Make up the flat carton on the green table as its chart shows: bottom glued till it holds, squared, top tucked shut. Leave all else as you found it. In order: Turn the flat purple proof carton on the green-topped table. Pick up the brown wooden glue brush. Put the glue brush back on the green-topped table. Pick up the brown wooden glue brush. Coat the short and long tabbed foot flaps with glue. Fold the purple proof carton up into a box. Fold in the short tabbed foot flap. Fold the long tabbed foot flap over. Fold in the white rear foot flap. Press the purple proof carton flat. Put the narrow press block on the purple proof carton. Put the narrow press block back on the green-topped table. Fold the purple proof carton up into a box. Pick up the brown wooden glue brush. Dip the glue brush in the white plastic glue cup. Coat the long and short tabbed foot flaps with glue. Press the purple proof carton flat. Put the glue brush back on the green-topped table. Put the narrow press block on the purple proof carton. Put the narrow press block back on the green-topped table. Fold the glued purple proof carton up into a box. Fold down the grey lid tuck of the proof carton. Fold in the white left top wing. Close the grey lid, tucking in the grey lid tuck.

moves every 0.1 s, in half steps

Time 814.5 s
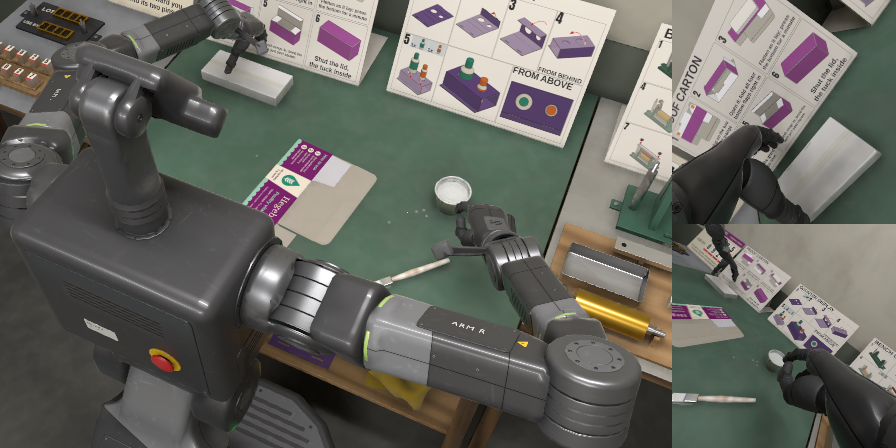C554 R565758424490597524508477597000t532578595i529610621m505540564r490538559l478537554e572679322 L459776567479597515443500418096t515512623i521394624m504394626r487394622l472397603e399718485

hold
L498502492500486500500
L498506486500476500500
L498516486500478500500
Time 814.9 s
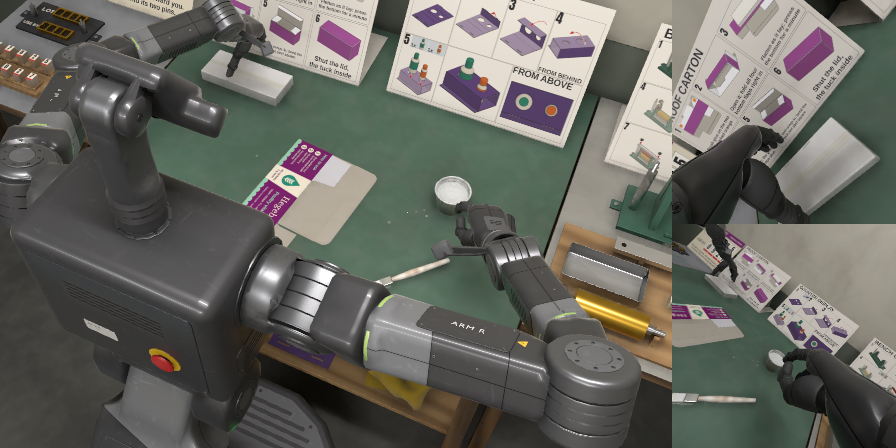C554 R565758424490597524508477597000t532578595i529610621m505540564r490538559l478537554e572679322 L459777565478597513451500413096t515512623i521394624m504394626r487394622l472397603e400718485

L496524491500488500500
L498530496
L499530498
L498528501
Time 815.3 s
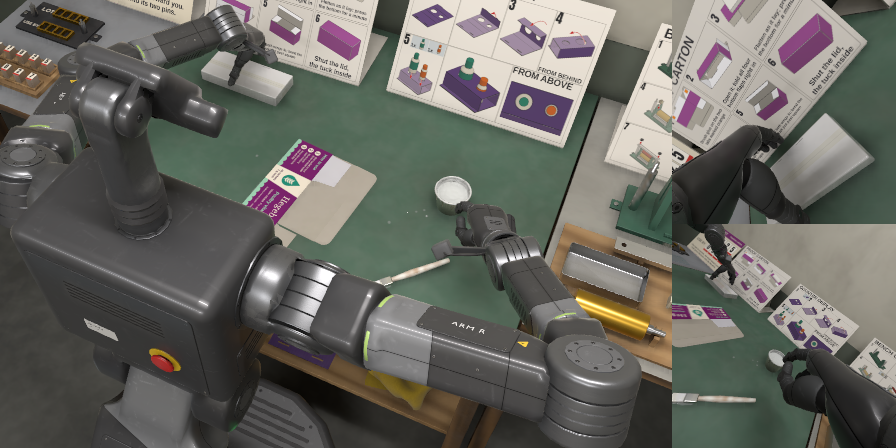C554 R565758424490597524508477597000t532578595i529610621m505540564r490538559l478537554e572679322 L458783565477597512454500411096t515512623i521394624m504394626r487394622l472397603e401721485

L497530499
L497530499
L497528499
L497518499
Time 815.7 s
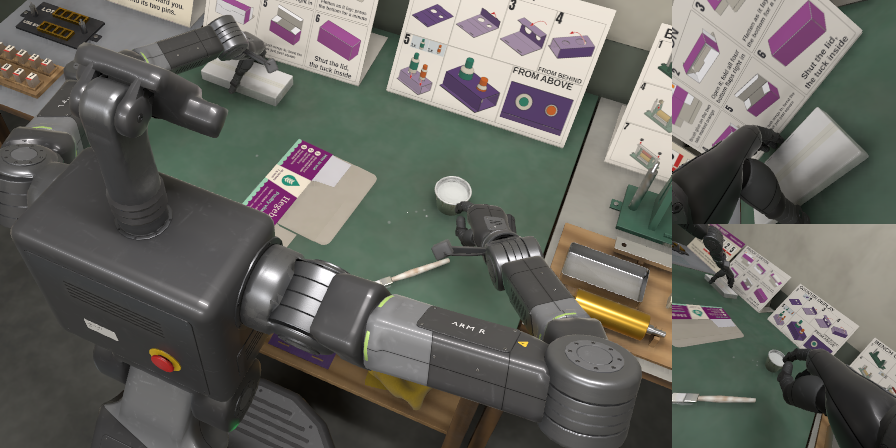C554 R565758424490597524508477597000t532578595i529610621m505540564r490538559l478537554e572679322 L458789565477597512454500411096t515512623i521394624m504394626r487394622l472397603e403724484

hold
hold
hold
Lt500489502i500511502m500505500r500505500l500505503
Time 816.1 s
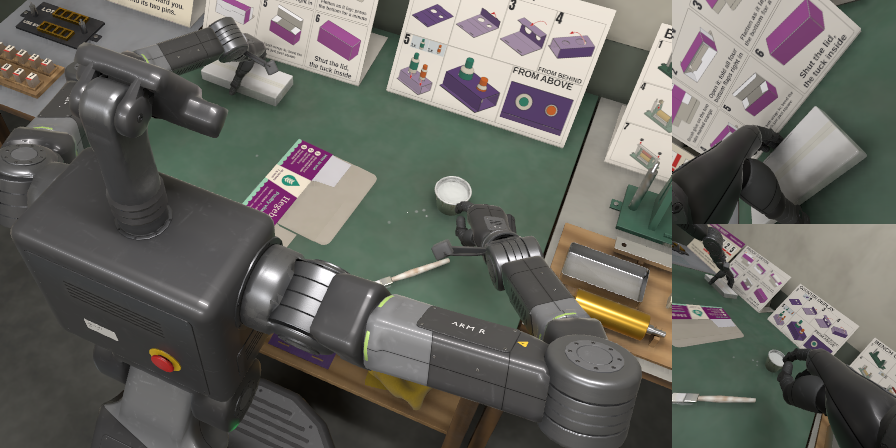C554 R565758424490597524508477597000t532578595i529610621m505540564r490538559l478537554e572679322 L458789564477597512454500411096t515512623i521395624m504394626r487394622l472397603e403724483

Lt500484502i500516502m500511500r500511500l500509505
Lt500486501m500511500r500511500l500510505
Lt500496500i500499500m500511500r500511500l500504502
Lt500493501i499503501m500498500r500504500
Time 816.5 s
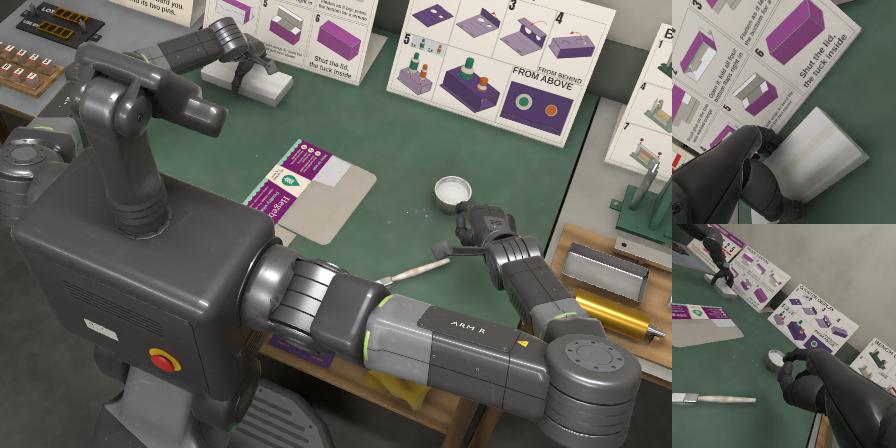C554 R565758424490597524508477597000t532578595i529610621m505540564r490538559l478537554e572679322 L458790565477597512454500411083t515502624i521404626m504405626r487406622l472407608e403724483

Lt501476501i499512501m500501500
Lt502459498i499521501m500506500r501504500
Lt502457496i500522500m500509500r501505500
Lt502458495i500524500m500510500r501506501l500501500
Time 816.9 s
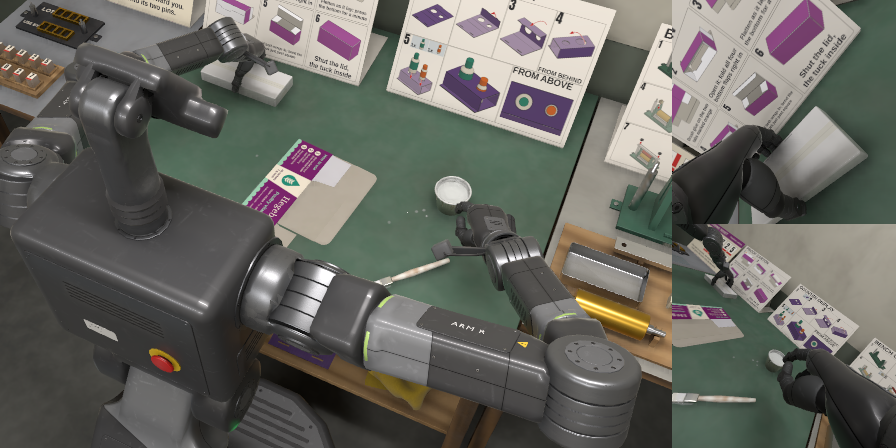C554 R565758424490597524508477597000t532578595i529610621m505540564r490538559l478537554e572679322 L458789564477597512454500411079t516499625i521405626m504404626r488404621l472406608e403724483

hold
hold
L500492500e499490503
L500488500
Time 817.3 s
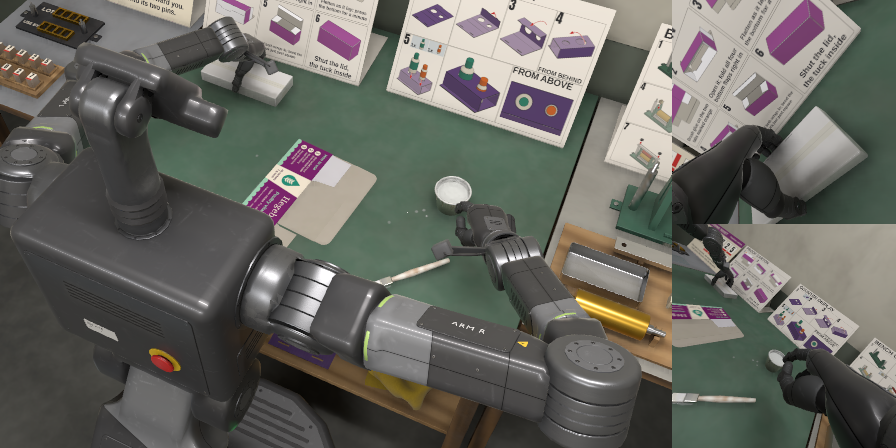C554 R565758424490597524508477597000t532578595i529610621m505540564r490538559l478537554e572679322 L458789564477597511454500411079t516498625i521405626m504404626r488404622l472407608e403724484

L498482501
L497474499
L499454498t500459494r500506500
L499434494500502500500
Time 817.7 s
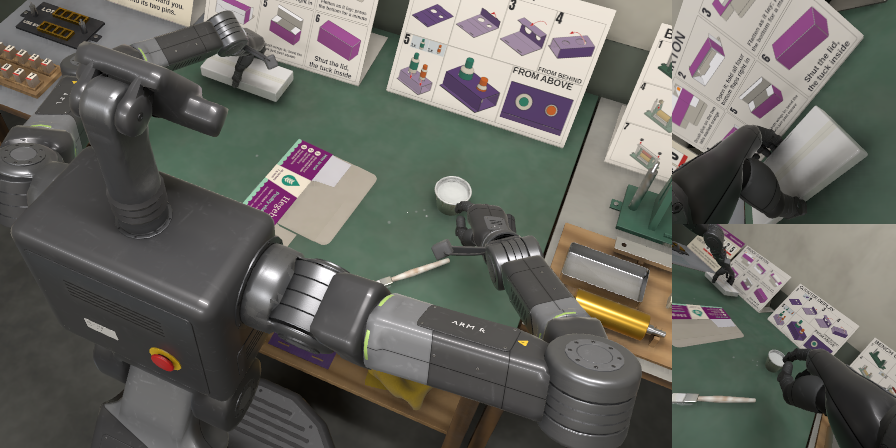C554 R565758424490597523508477597000t532578595i529610621m505540564r490538559l478537554e572679322 L459784564477597512454500411079t516498625i521405626m504404626r488404622l472407608e402722484

L502432477500514500500
L506446453500526500500
L511470435500536500500
L512484428500540500500t499459495
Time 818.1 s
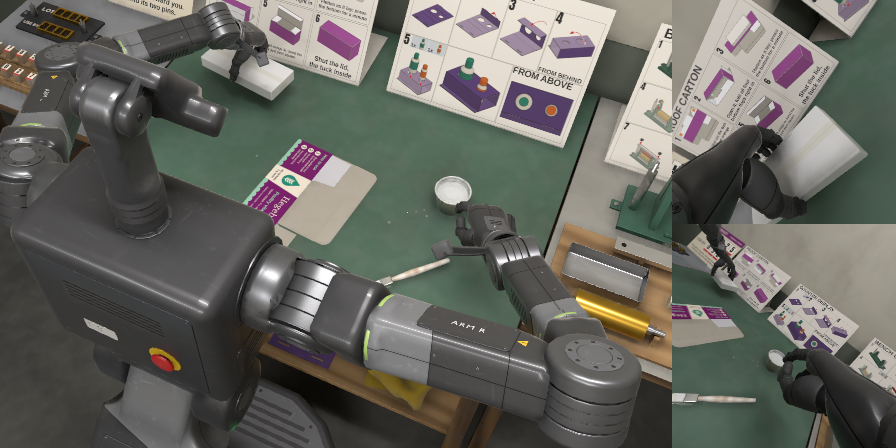C554 R565758424490597524508477597000t532578595i529610621m505540564r490538559l478537554e572679322 L460776556479597516439500420079t516498625i521405626m504404626r487404622l472407608e392718485

L511494426500542500500e444496493
L511496426500542500500e448494494
L511496426500542500500e455494493
L513496425497542499500e461496492
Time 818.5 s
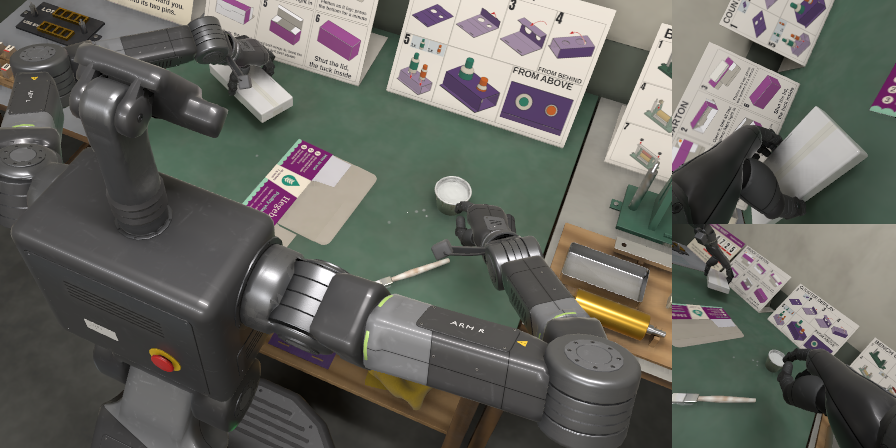C554 R565758424490597523508477597000t532578595i529610621m505540564r490538559l478537554e572679322 L463775542484596522420500440079t516498625i521405626m504404626r487404621l472407608e382718483

L513496425497542499500e465496492
L513496425497542499500e467496491
L511496426500540500500e472496491
L512494428500540500500e474494492
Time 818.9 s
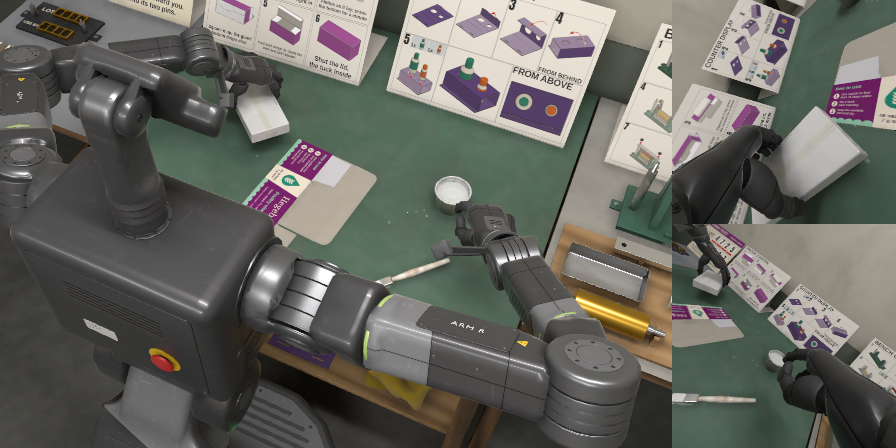C554 R565758424490597524508477597000t532578595i529610621m505540564r490538559l478537554e572679322 L466775528491596525407500464079t516498625i521405626m504404626r487404621l472407608e376717482

L512496428500542500500e480494494
L512496428500542500500
L512496428500542500500
L511496426497542499500
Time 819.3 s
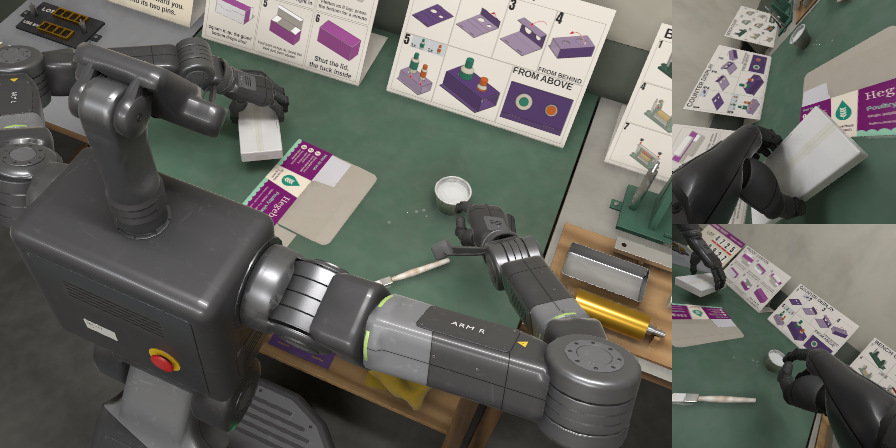C554 R565758424490597524508477597000t532578595i529610621m505540564r490538559l478537554e572679322 L469775515498596527400500491079t516498625i521405626m504404626r487404621l472407608e372716481

L512496428497542499500
L510494429500540500500
L512494428500540500500t499459495r501507501
L512494428500540500500
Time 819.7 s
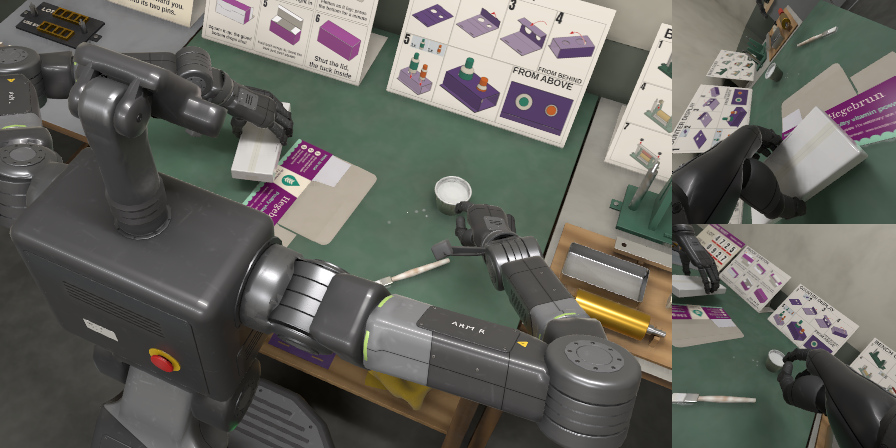C554 R565758424490597524508477597000t532578595i529610621m505540564r490538559l478537554e572679322 L471775501505596526402500518079t515498625i521405626m504404626r488404622l472407608e371716480

L512496428498542501500
L513498430500542500500
L511502430500540500500
L509508440500536500500e511504504
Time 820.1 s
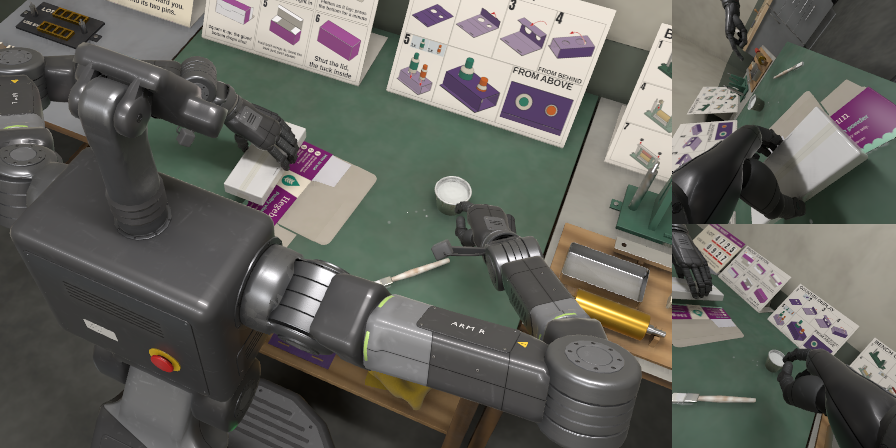C554 R565758424490597524508477597000t532578595i529610621m505540564r490538559l478537554e572679322 L474776488511596524410500544079t515498625i522405626m504404626r488404622l472407608e372717480

L505522455498526501500e512508503
L504534476498514501500e509514500
L501544488e507520497
L498544496499502498500e507518497
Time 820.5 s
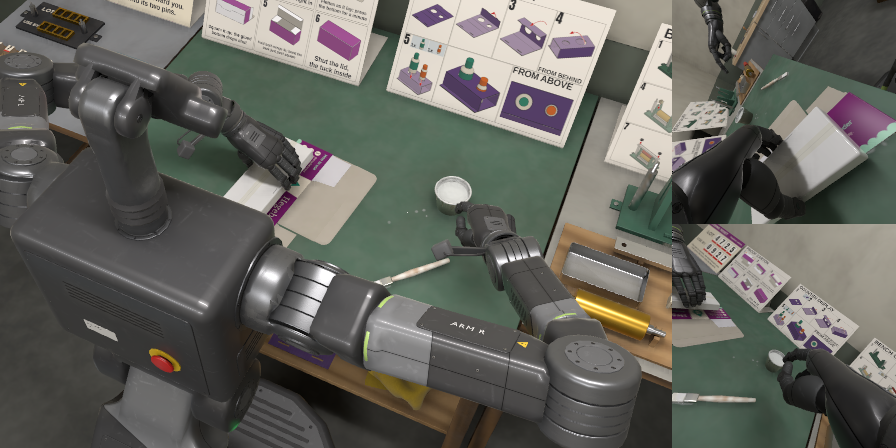C554 R565758424490597524508477597000t532578595i529610621m505540564r490538559l478537554e572679322 L475783483513597522415499552079t515498625i522405626m504404626r488404622l472407608e374720481

L497532499e503514496
L498516501
L498506501
L498504501t501460495r500506501
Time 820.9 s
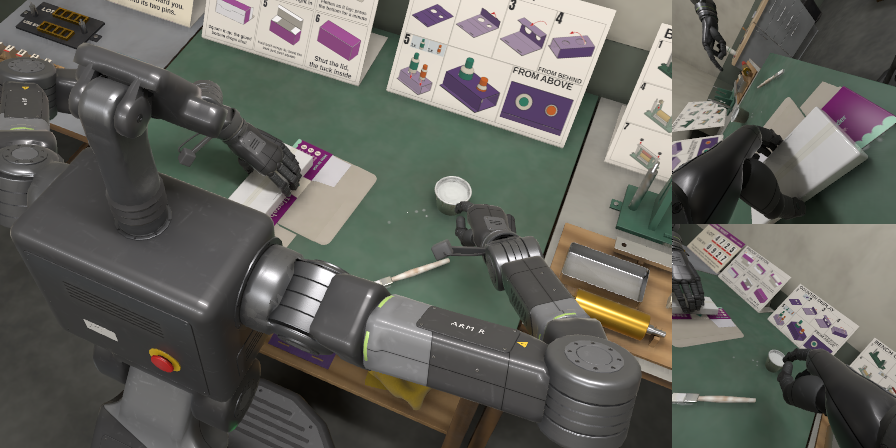C554 R565758424490597524508477597000t532578595i529610621m505540564r490538559l478537554e572679322 L475787483514597522415500553079t515498625i522405626m504404626r488404622l472407608e375722480

L497506499
L499506498
hold
hold
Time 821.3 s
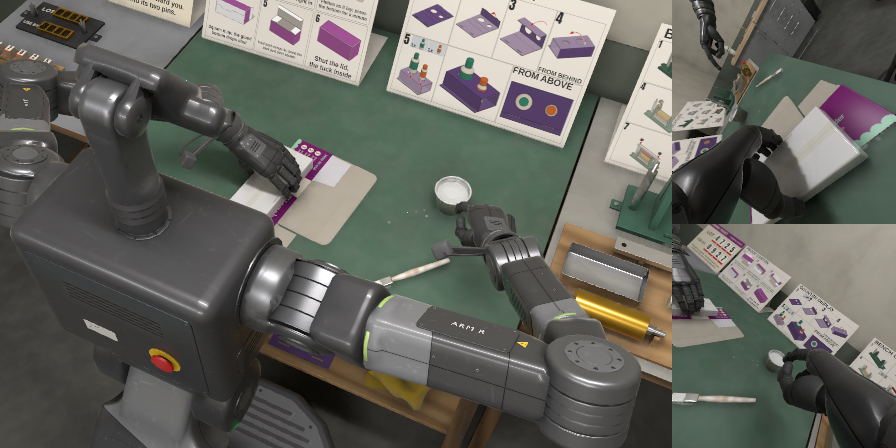C554 R565758424490597524508477597000t532578595i529610621m505540564r490538559l478537554e572679322 L475788483514597522415500552079t515498625i522405626m504404626r488404622l472407608e375723480

hold
L498500501t501469498i499519501m500508500r500504500l500501501
Lt500490501i500506501m500503500r500501500l500500501
L497500499t500501500i500499500m500499500r500499500l500499500
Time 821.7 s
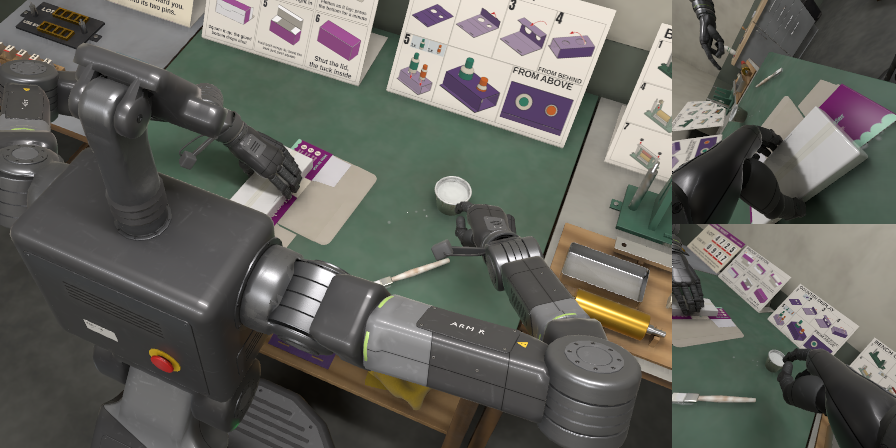C554 R565758424490597524508477597000t532578595i529610621m505540564r490538559l478537554e572679322 L475789483514597522415500552081t515500625i521404626m504404626r488403622l472408608e375723480

Lt500501500i500499500
Lt500501500i500498500m500498500r500498500l500497499
Lt500501500i500498500m500497500r500497500l500497499
Lt500506500i500495500m500494500r500494500l500494497
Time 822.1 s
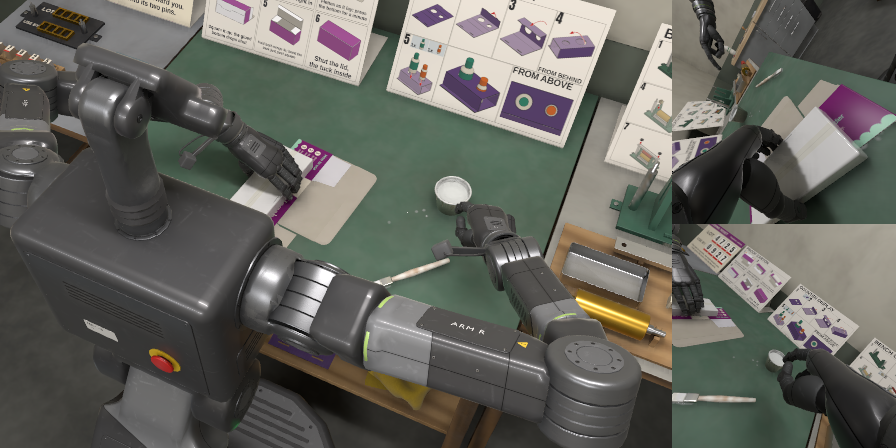C554 R565758424490597524508477597000t532578595i529610621m505540564r490538559l478537554e572679322 L475789483514597522415500552086t515502625i521401626m504400626r487400622l472405607e375723480

L498492501t500510498i500494499m500493499r500493500l500492496
L498476501i500495499r500494500l500490495
L498460501m500497500l500493496
L498454501
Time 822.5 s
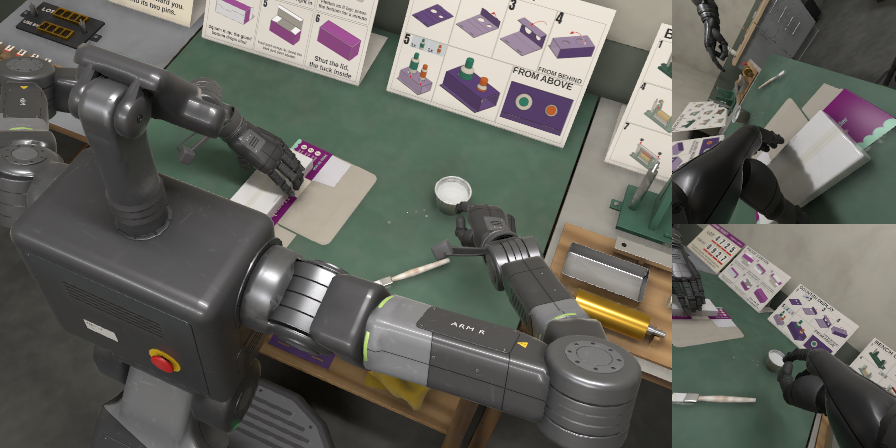C554 R565758424490597524508477597000t532578595i529610621m505540564r490538559l478537554e572679322 L475784483514597522415500552096t515511623i522395625m504394625r487393622l472396603e374722480

L498452501
L498454501
L498462501l499499499
L498478501
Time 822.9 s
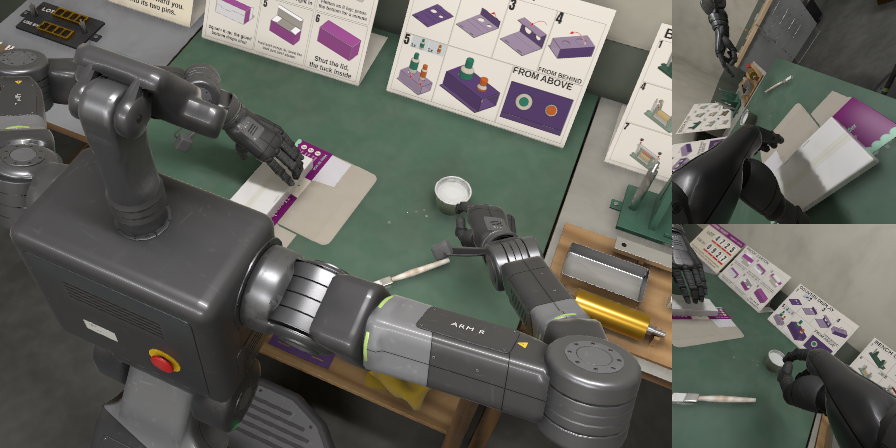C554 R565758424490597524508477597000t532578595i529610621m505540564r490538559l478537554e572679322 L475776483514597522415500552096t515512623i522395624m504394626r487393622l472398603e373718481

hold
hold
hold
hold
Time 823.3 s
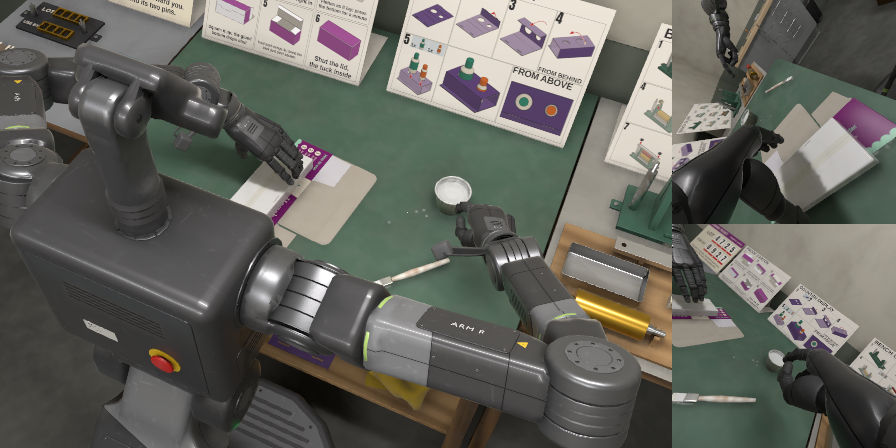C554 R565758424490597524508477597000t532578595i529610621m505540564r490538559l478537554e572679322 L475776483514597522415500552096t515512623i522395624m504394626r487393622l472399604e373718481

hold
hold
hold
hold
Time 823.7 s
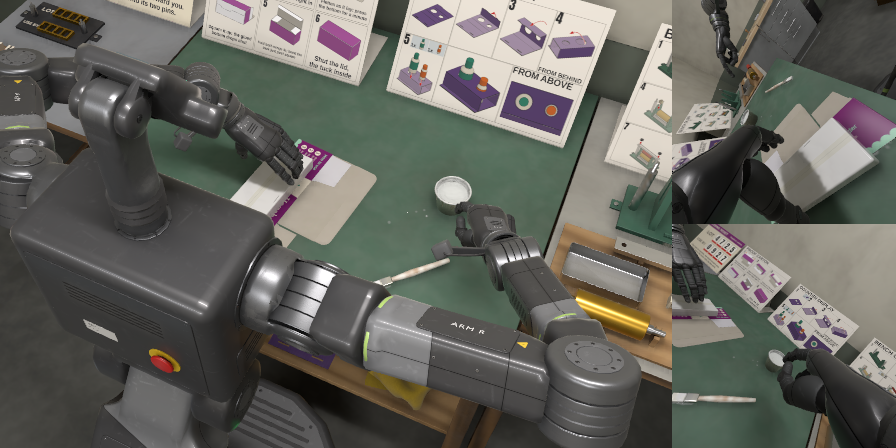C554 R565758424490597524508477597000t532578595i529610621m505540564r490538559l478537554e572679322 L475776483514597522415500552096t515512623i522395624m504394626r487393622l472399604e373718481

hold
hold
hold
hold
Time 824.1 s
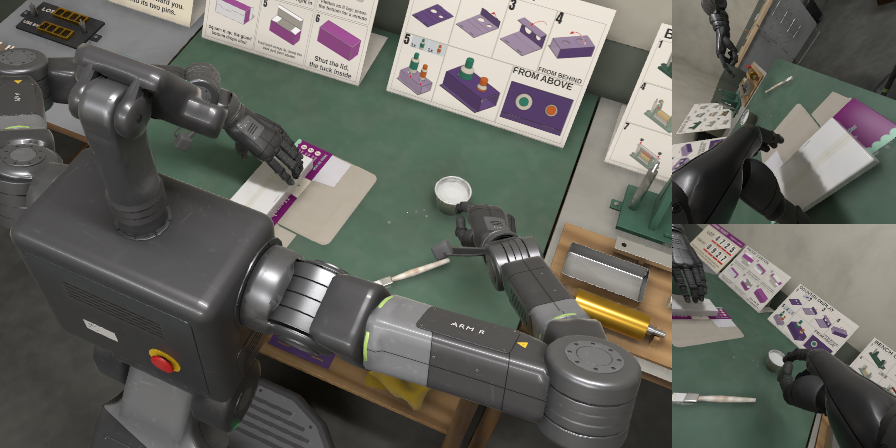C554 R565758424490597524508477597000t532578595i529610621m505540564r490538559l478537554e572679322 L475776483514597522415500552096t515512623i522395624m504394626r487393622l472399604e373718481

L498498501
hold
hold
hold
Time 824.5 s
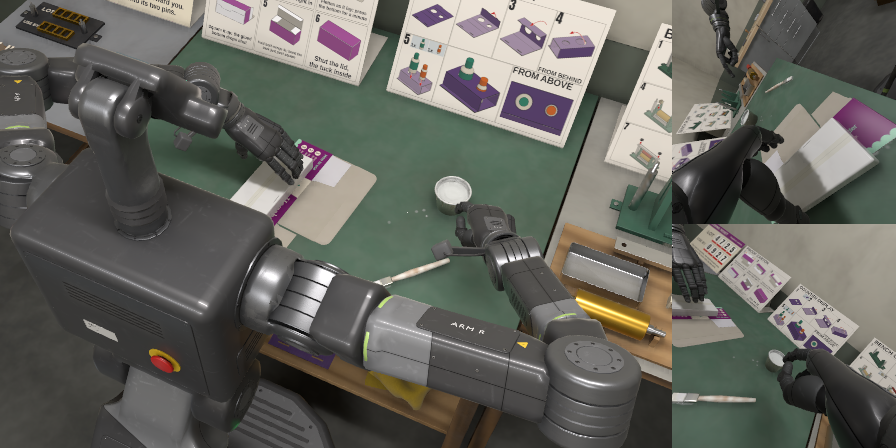C554 R565758424490597524508477597000t532578595i529610621m505540564r490538559l478537554e572679322 L475776483514597522415500552096t515512623i522395624m504394626r487393622l472399604e373718481

hold
hold
hold
hold
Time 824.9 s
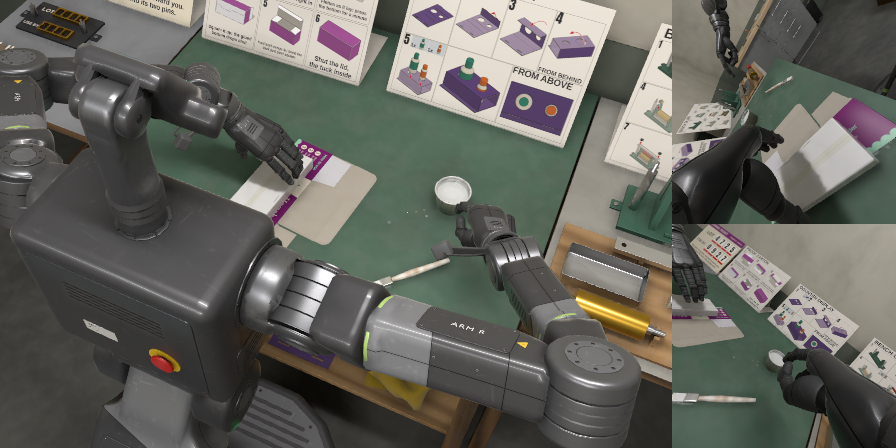C554 R565758424490597524508477597000t532578595i529610621m505540564r490538559l478537554e572679322 L475776483514597522415500552096t515512623i522395624m504394626r487393622l472398604e373718481

hold
hold
hold
hold
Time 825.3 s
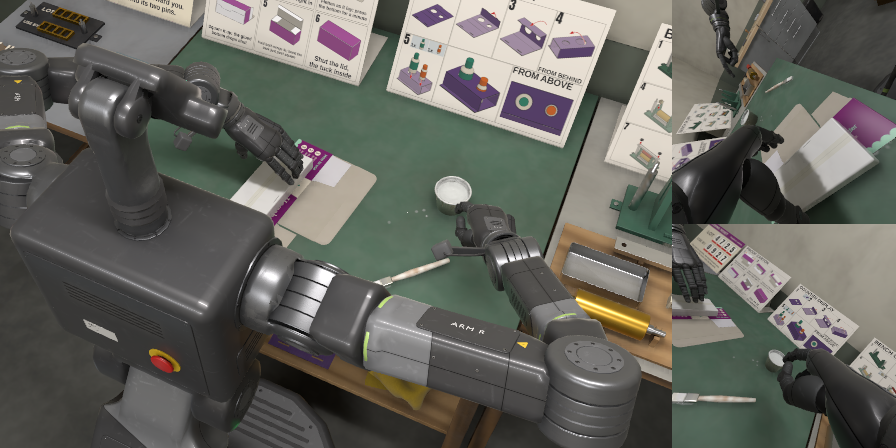C554 R565758424490597524508477597000t532578595i529610621m505540564r490538559l478537554e572679322 L475776483514597522415500552096t515512623i522395624m504394626r487393622l472398604e373718481

hold
hold
hold
hold
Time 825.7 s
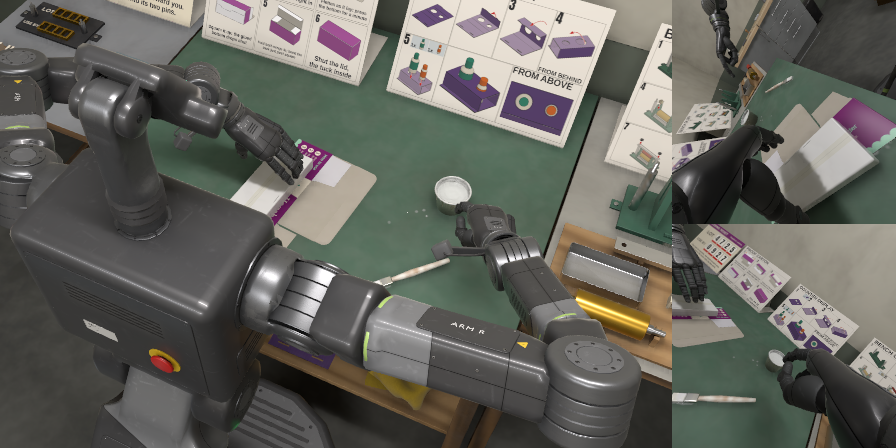C554 R565758424490597524508477597000t532578595i529610621m505540564r490538559l478537554e572679322 L475776483514597522415500552096t515512623i522395624m504394626r487393622l472398604e373718481

hold
hold
hold
hold
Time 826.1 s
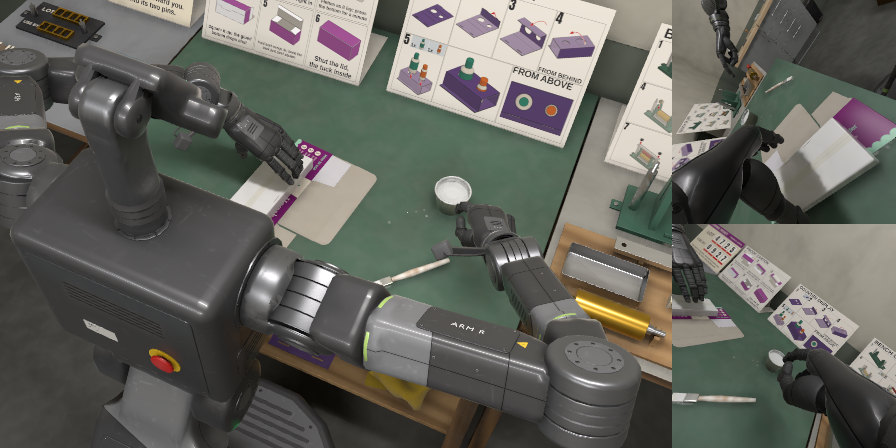C554 R565758424490597524508477597000t532578595i529610621m505540564r490538559l478537554e572679322 L475776483514597522415500552096t515512623i522395624m504394626r487393622l472398604e373718481

hold
hold
hold
hold
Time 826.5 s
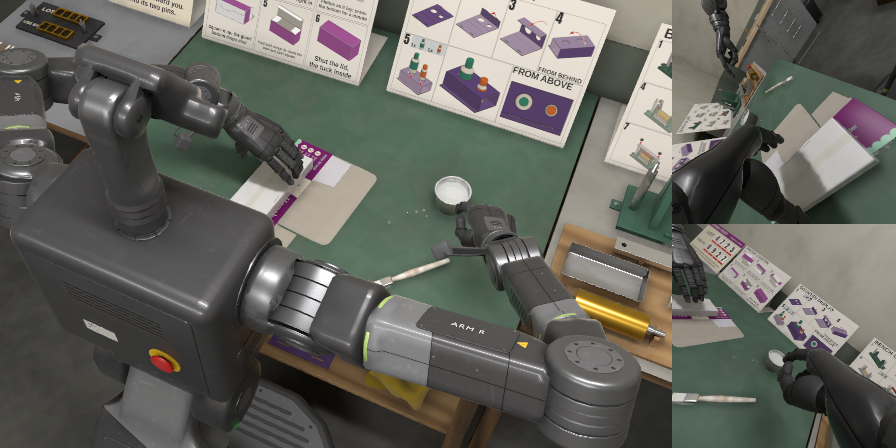C554 R565758424490597524508477597000t532578595i529610621m505540564r490538559l478537554e572679322 L475776483514597522415500552096t515512623i522395624m504394626r487393622l472398603e373718481

hold
hold
hold
hold
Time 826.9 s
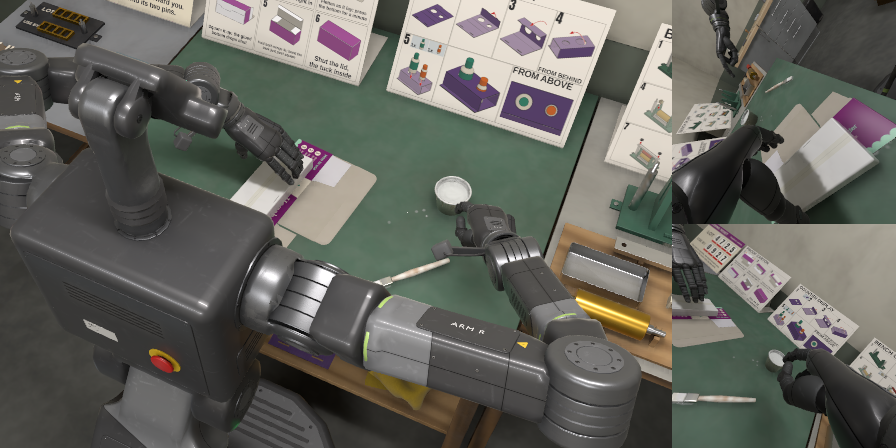C554 R565758424490597524508477597000t532578595i529610621m505540564r490538559l478537554e572679322 L475776483514597522415500552096t515512623i522395624m504394626r487393622l472398603e373718481

hold
hold
hold
Ll500498499
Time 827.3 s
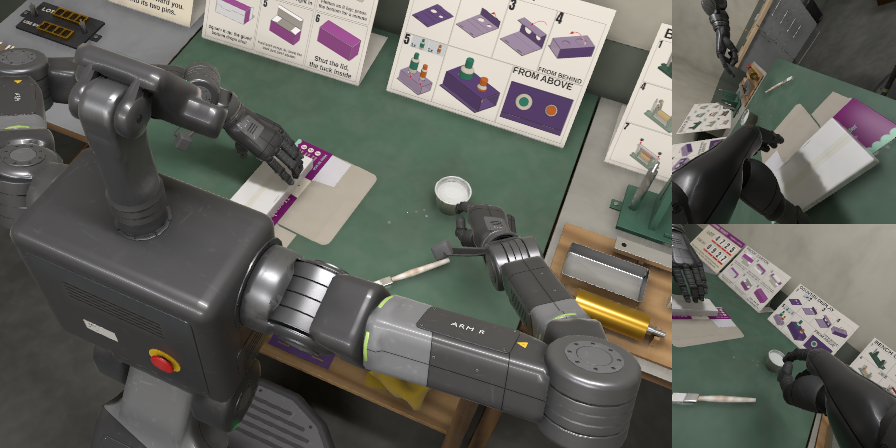C554 R565758424490597524508477597000t532578595i529610621m505540564r490538559l478537554e572679322 L475776483514597522415500552096t515512623i522395624m504394626r487393622l472397603e373718481

hold
hold
hold
hold
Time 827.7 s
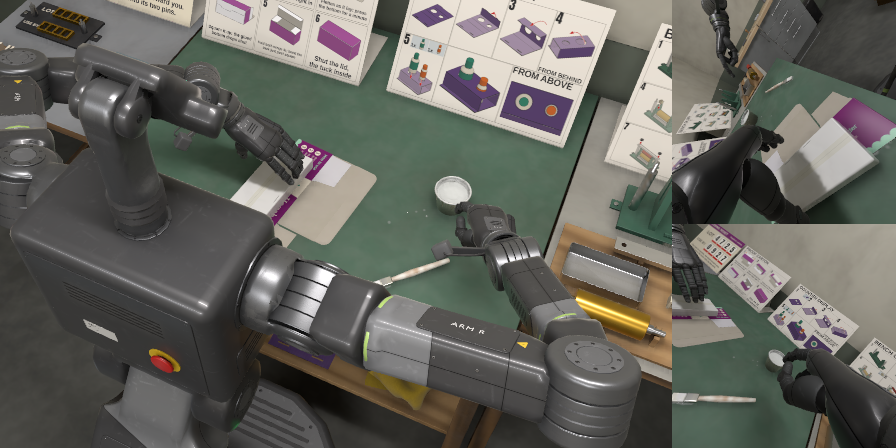C554 R565758424490597524508477597000t532578595i529610621m505540564r490538559l478537554e572679322 L475776483514597522415500552096t515512623i522395624m504394626r487393622l472396602e373718481

hold
hold
hold
hold
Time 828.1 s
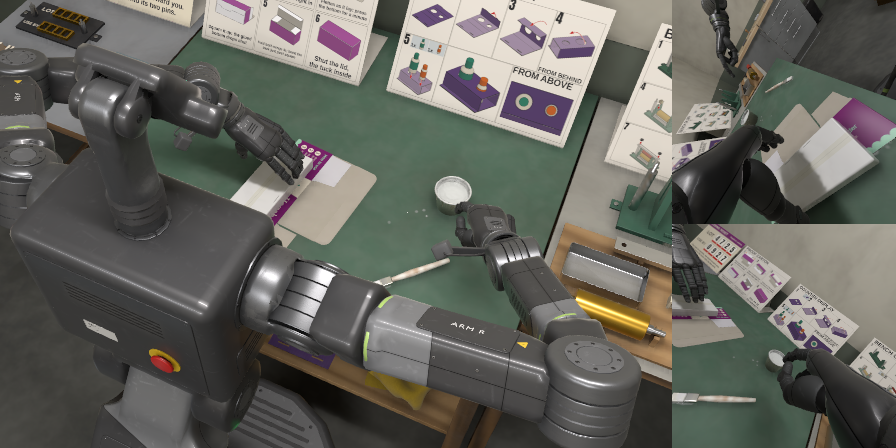C554 R565758424490597524508477597000t532578595i529610621m505540564r490538559l478537554e572679322 L475776483514597522415500552096t515512623i522395624m504394626r487393622l472396602e373718481

hold
hold
hold
hold
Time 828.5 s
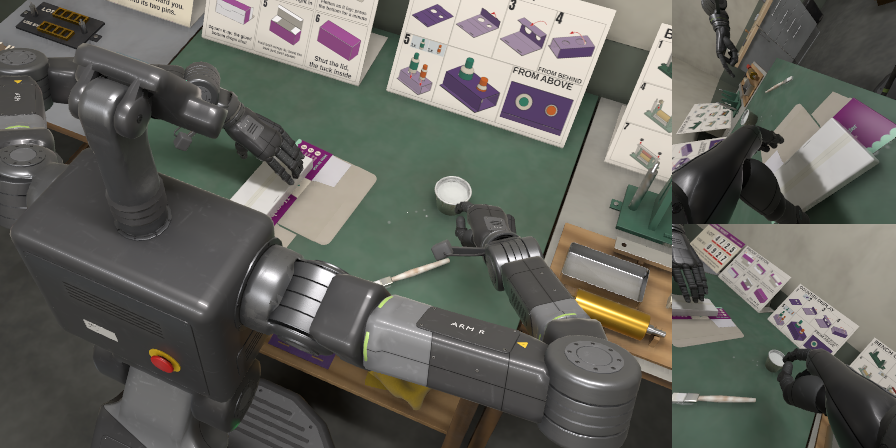C554 R565758424490597524508477597000t532578595i529610621m505540564r490538559l478537554e572679322 L475776483514597522415500552096t515512623i522395624m504394626r487393622l472396602e373718481

hold
hold
hold
hold
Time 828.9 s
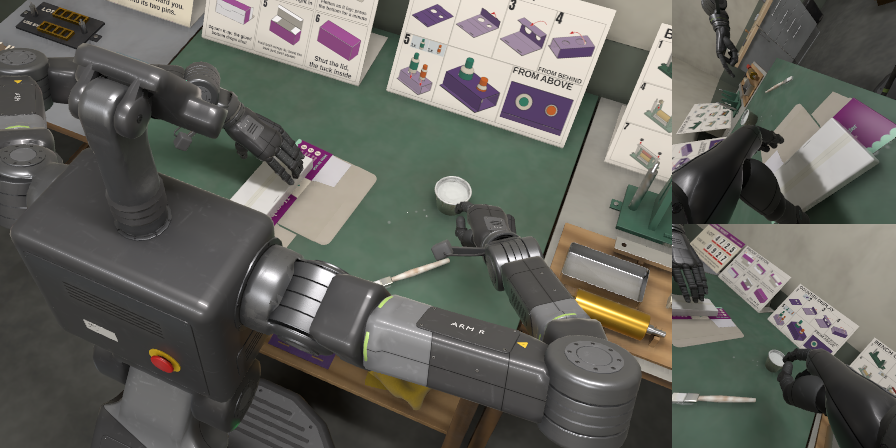C554 R565758424490597524508477597000t532578595i529610621m505540564r490538559l478537554e572679322 L475776483514597522415500552096t515512623i522395624m504394626r487393622l472396602e373718481

hold
hold
hold
hold
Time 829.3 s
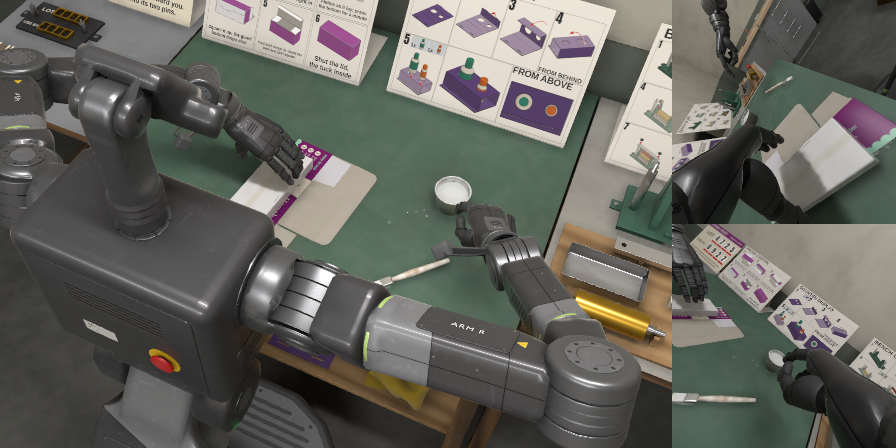C554 R565758424490597524508477597000t532578595i529610621m505540564r490538559l478537554e572679322 L475776483514597522415500552096t515512623i522395624m504394626r487393622l472396602e373718481

hold
hold
hold
hold
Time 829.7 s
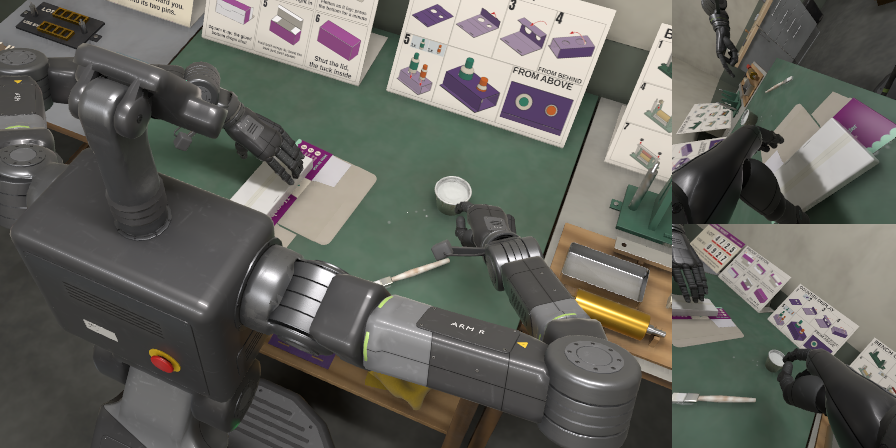C554 R565758424490597524508477597000t532578595i529610621m505540564r490538559l478537554e572679322 L475776483514597522415500552096t515512623i522395624m504394626r487393622l472396602e373718481

hold
hold
hold
hold
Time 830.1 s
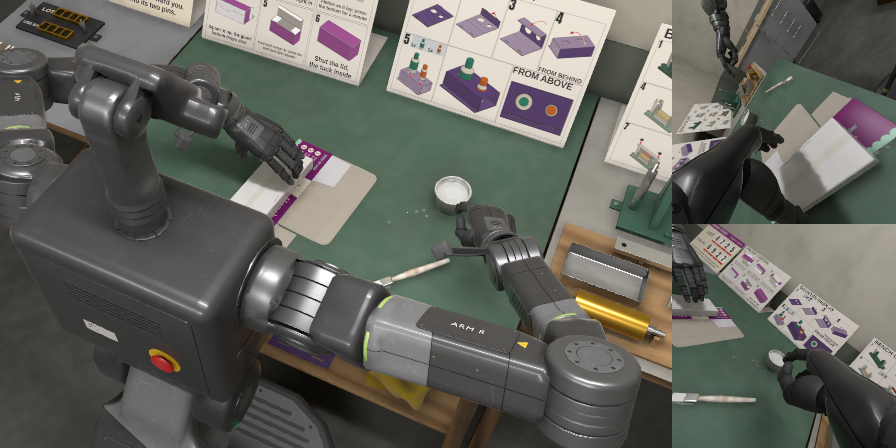C554 R565758424490597524508477597000t532578595i529610621m505540564r490538559l478537554e572679322 L475776483514597522415500552096t515512623i522395624m504394626r487393622l472396602e373718481

hold
hold
hold
hold
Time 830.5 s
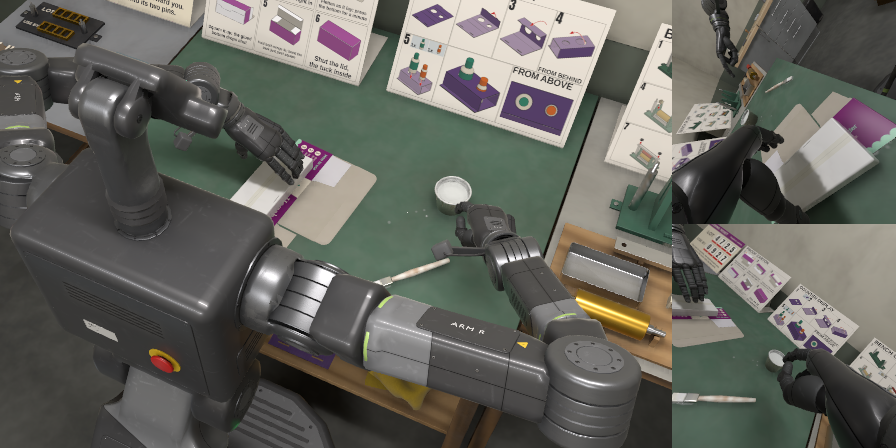C554 R565758424490597524508477597000t532578595i529610621m505540564r490538559l478537554e572679322 L475776483514597522415500552096t515512623i522395624m504394626r487393622l472396602e373718481

hold
hold
hold
hold
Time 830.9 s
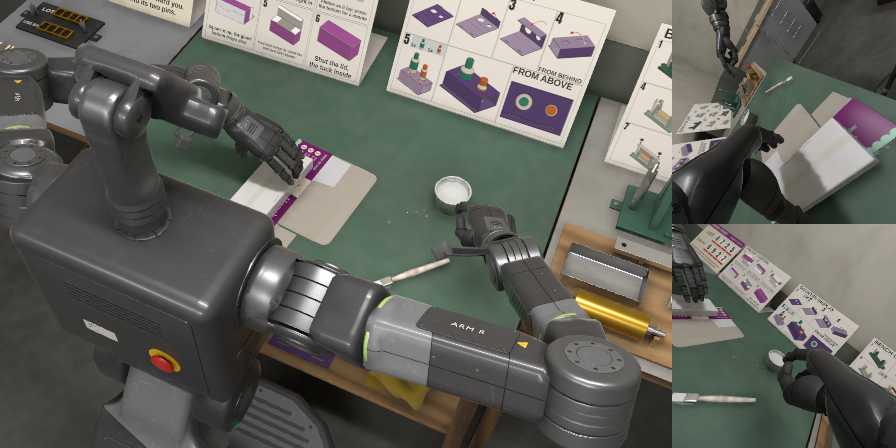C554 R565758424490597524508477597000t532578595i529610621m505540564r490538559l478537554e572679322 L475776483514597522415500552096t515512623i522395624m504394626r487393622l472396602e373718481

hold
hold
hold
hold
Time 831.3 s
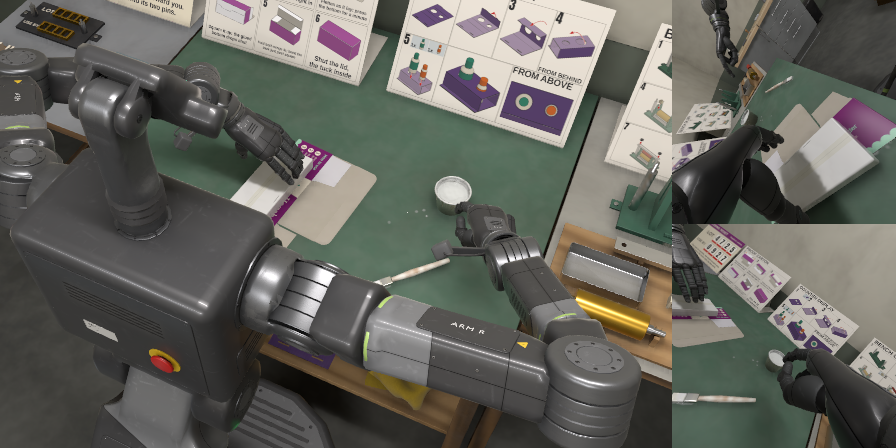C554 R565758424490597524508477597000t532578595i529610621m505540564r490538559l478537554e572679322 L475776483514597522415500552096t515512623i522395624m504394626r487393622l472396602e373718481

hold
hold
hold
hold
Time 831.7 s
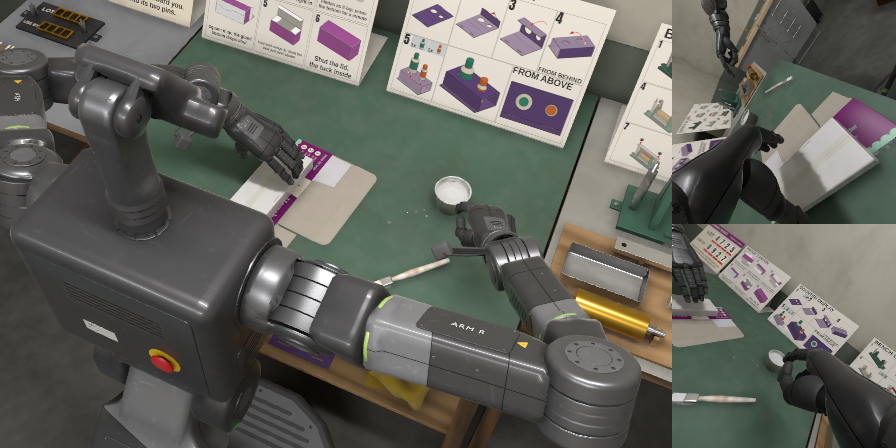C554 R565758424490597524508477597000t532578595i529610621m505540564r490538559l478537554e572679322 L475776483514597522415500552096t515512623i522395624m504394626r487393622l472396602e373718481

hold
hold
hold
hold
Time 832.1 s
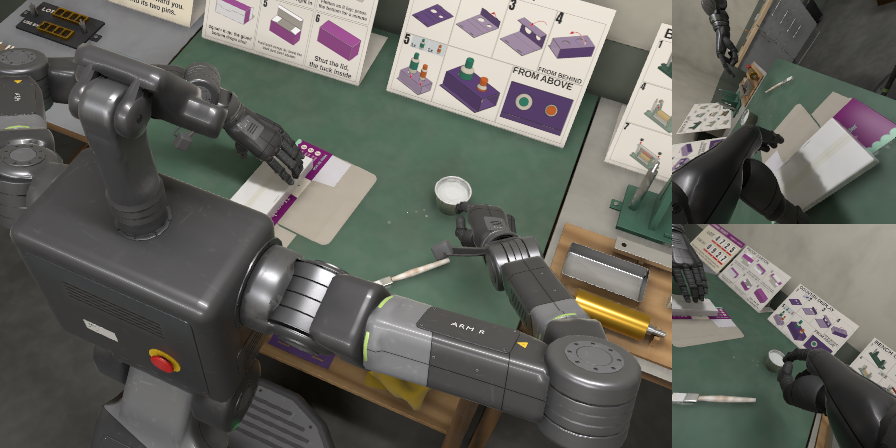C554 R565758424490597524508477597000t532578595i529610621m505540564r490538559l478537554e572679322 L475776483514597522415500552096t515512623i522395624m504394626r487393622l472396602e373718481

hold
hold
hold
hold
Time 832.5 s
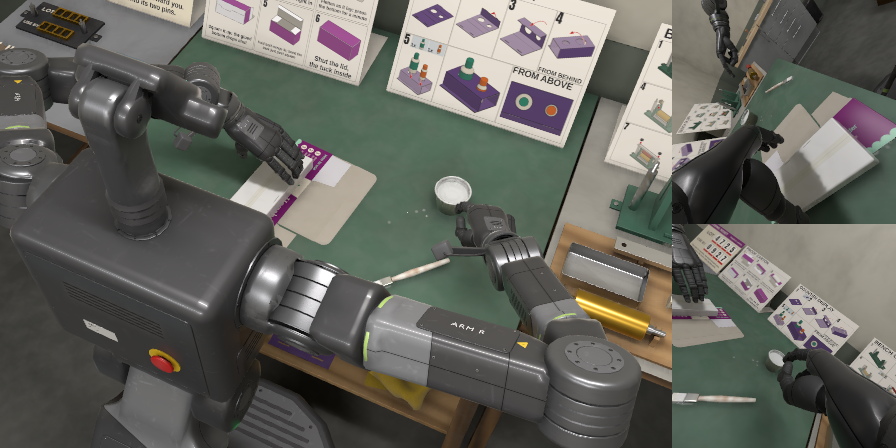C554 R565758424490597524508477597000t532578595i529610621m505540564r490538559l478537554e572679322 L475776483514597522415500552096t515512623i522395624m504394626r487393622l472396602e373718481

hold
hold
hold
hold
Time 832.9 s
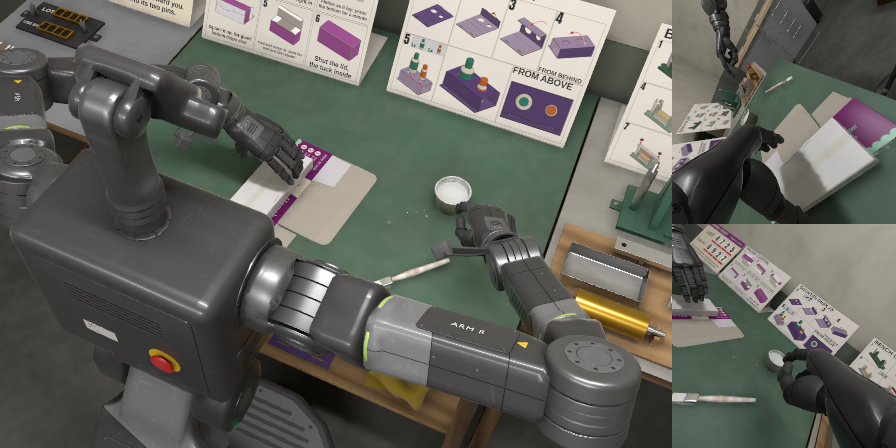C554 R565758424490597524508477597000t532578595i529610621m505540564r490538559l478537554e572679322 L475776483514597522415500552096t515512623i522395624m504394626r487393622l472396602e373718481

hold
hold
hold
hold
